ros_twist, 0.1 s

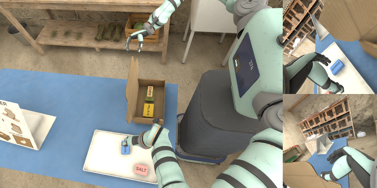R 511 -153 1066, 5 91 -41, 100 -7 -3, 35, tips 12 15 105, 18 63 105, 3 63 106. L 453 251 892, 0 -1 -100, -99 -14 0, 70, tips 13 2 104, 18 -80 105, 3 -81 105. Base. Camera 357 384 1616, 13 -47 -87, -99 -14 -7

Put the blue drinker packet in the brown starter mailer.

right_twist: {linear: {x: 0.006, y: -0.003, z: -0.003}, angular: {x: 0.00, y: 0.00, z: 0.00}}
right_gripper: {position: 0.035}
right_thumb: {thumb_x: 0.000, thumb_y: 0.000, thumb_z: 0.000}
right_index: {index_x: 0.000, index_y: 0.000, index_z: 0.000}
right_middle: {middle_x: 0.000, middle_y: 0.000, middle_z: 0.000}
left_twist: {linear: {x: 0.050, y: 0.009, z: -0.020}, angular: {x: 0.00, y: 0.00, z: 0.00}}
left_gripper: {position: 0.070}
left_thumb: {thumb_x: 0.000, thumb_y: 0.000, thumb_z: 0.000}
left_index: {index_x: 0.000, index_y: 0.000, index_z: 0.000}
left_middle: {middle_x: 0.000, middle_y: 0.000, middle_z: 0.000}
cmd_vel: {linear: {x: 0.000, y: 0.000}, angular: {z: 0.00}}
